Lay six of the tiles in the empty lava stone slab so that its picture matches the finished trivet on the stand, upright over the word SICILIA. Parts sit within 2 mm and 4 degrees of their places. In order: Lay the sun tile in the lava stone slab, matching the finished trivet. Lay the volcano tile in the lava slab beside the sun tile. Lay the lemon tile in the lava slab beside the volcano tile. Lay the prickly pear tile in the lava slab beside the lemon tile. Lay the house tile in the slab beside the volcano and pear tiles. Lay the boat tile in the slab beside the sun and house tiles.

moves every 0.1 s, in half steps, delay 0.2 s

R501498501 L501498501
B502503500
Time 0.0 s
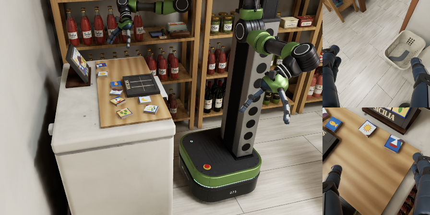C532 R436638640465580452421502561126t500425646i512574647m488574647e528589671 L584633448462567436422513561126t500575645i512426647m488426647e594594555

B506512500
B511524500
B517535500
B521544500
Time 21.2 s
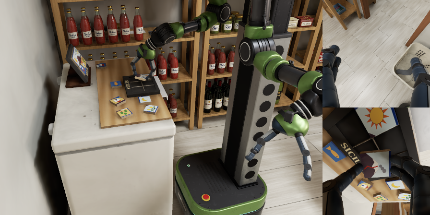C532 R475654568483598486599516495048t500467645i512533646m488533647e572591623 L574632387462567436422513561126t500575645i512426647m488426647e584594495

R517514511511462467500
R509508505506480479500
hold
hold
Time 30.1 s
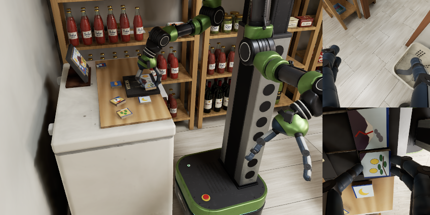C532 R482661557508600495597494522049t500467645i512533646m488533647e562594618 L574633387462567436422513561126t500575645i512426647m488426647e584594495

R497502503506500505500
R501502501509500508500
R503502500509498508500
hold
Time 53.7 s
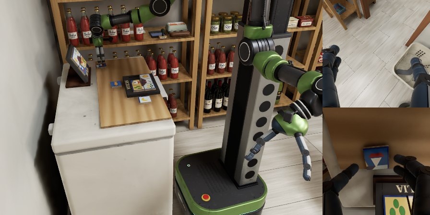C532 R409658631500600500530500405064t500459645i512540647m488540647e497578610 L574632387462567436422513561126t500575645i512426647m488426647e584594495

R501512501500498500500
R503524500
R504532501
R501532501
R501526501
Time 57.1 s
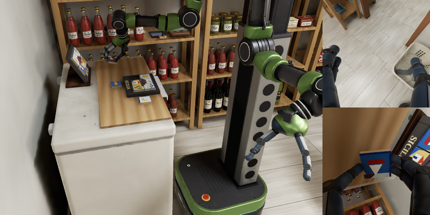C532 R430649612449586503426457448048t500468645i512533647m488533647e532593607 L574633387462567436422513561126t500575645i512426647m488426647e584594495

R560500449437592494500
R562500448437592494500
R562500448439592493500
R562500448440594491500
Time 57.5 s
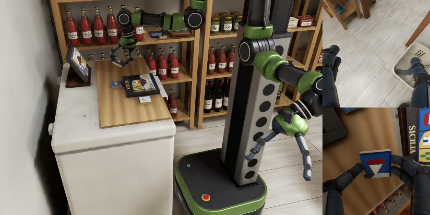C532 R441649603451587500413452513048t500468645i512533647m488533647e538594608 L574633387462567436422513561126t500575645i512426647m488426647e584594495

R559506451444594484500
R556512451452592478500
R549518456466586469500
R541522459480576463500
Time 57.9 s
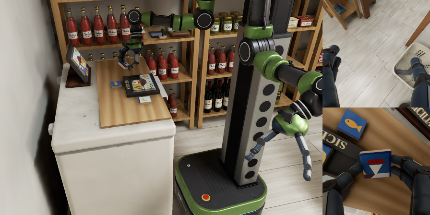C532 R452650593456590496436472571048t500468645i512533647m488533647e550595608 L574632387462567436422513561126t500575645i512426647m488426647e584594495

R530524468496560461500
R520522478505546462500
R512518487510530468500
R505512494509516476500
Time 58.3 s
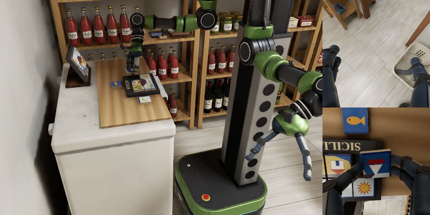C532 R459654587477597503470490595048t500468645i512533647m488533647e553595608 L574633387462567436422513561126t500575645i512426647m488426647e584594495

R504506498
hold
hold
hold
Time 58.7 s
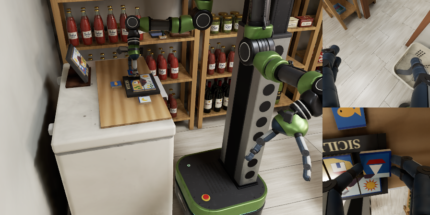C532 R460657585491599509478489597048t500468645i512533647m488533647e547595608 L574633387462567436422513561126t500575645i512426647m488426647e584594495

hold
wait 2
R500500503
hold
R503500503
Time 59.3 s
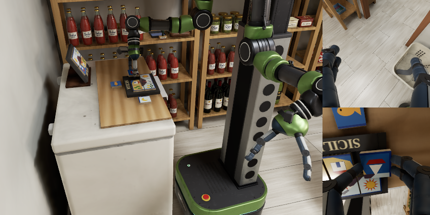C532 R460657585491599509478489597048t500468645i512533647m488533647e547595608 L574633387462567436422513561126t500575645i512426647m488426647e584594495

hold
hold
hold
R501506501
R503514500501500501500
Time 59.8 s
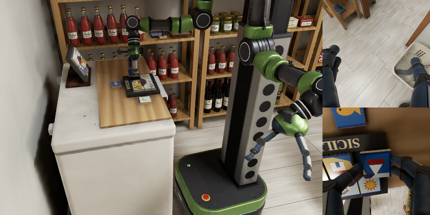C532 R461657586491599509478489597048t500468645i512533647m488533647e547595608 L574633387462567436422513561126t500575645i512426647m488426647e584594495

R503520500
R501518501
R503514503
R503508503
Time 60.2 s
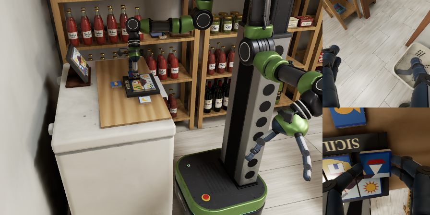C532 R461660585491599510478488597048t500468645i512533647m488533647e547595608 L574633387462567436422513561126t500575645i512426647m488426647e584594495

R506504503
R506500503
R506500503501502496500
R503502503501502493500
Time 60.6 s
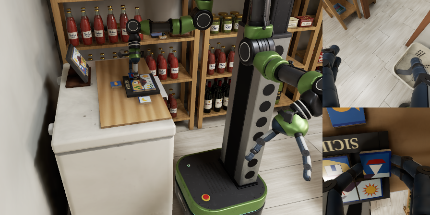C532 R461661586490599510478488597048t500468645i512533647m488533647e548595608 L574633387462567436422513561126t500575645i512426647m488426647e584594495

R500502500501500490500
R499500501501500490500
R499500501501500493500
hold
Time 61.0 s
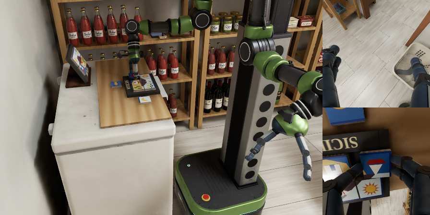C532 R461662586496599511478488597048t500468645i512533647m488533647e545595607 L574633387462567436422513561126t500575645i512426647m488426647e584594495

R501500501501500499500
hold
hold
R501500501497500500500t500512498i500488498m500489498
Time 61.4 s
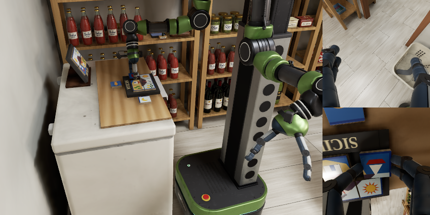C532 R461662586497599512478488597048t500468645i512533647m488533647e544595607 L574633387462567436422513561126t500575645i512426647m488426647e584594495

R501498501493500499500t500504499i500496499m500496499
R501496501490500499500t500499500i500501500m500501500
R500494503487500496500t500498500i500502500m500502500
R500490506480500495500t500497500i500503500m500503500
